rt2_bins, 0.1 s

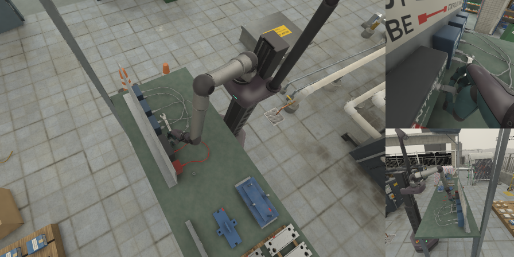R 577 52 41, 47 -4 -88, -2 -100 3, 3, tips 17 34 106, 20 59 108, 7 45 63, -10 43 55, -22 42 51. Base. Camera 732 508 1227, -25 -35 -90, -87 50 5

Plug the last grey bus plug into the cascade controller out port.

0 128 128 128 128 128 128 255 128 128 128 128 128 128 128 128 128 128 128 128 128 128 128 128 128 128
